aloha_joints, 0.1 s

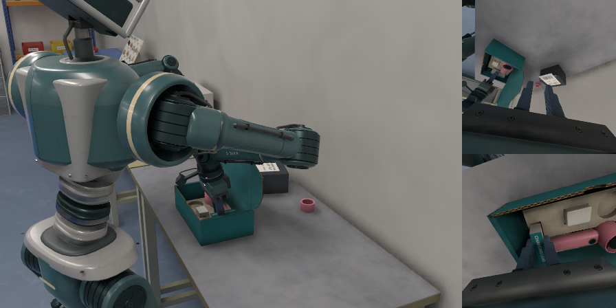R joints 70 28 -103 115 -125 84 -57, 353 -83 62, 15 -9 -98, 49 87 -1, 19. L joints 75 37 -66 51 109 -87 -79, 598 235 233, -1 -62 -79, 100 -1 0, 24. Torso joints 466. Base. Camera -531 -856 706, 72 59 -36, 63 -77 -1
[1.311, 0.651, -1.153, 0.899, 1.901, -1.511, -1.380, 0.22, 1.219, 0.483, -1.806, 2.006, -2.181, 1.458, -1.000, 0.17, 0.466, 0.000, 0.000, 0.000]

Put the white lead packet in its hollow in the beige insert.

[1.311, 0.651, -1.153, 0.899, 1.901, -1.511, -1.380, 0.22, 1.211, 0.480, -1.812, 1.998, -2.193, 1.450, -0.999, 0.15, 0.466, 0.000, 0.000, 0.000]
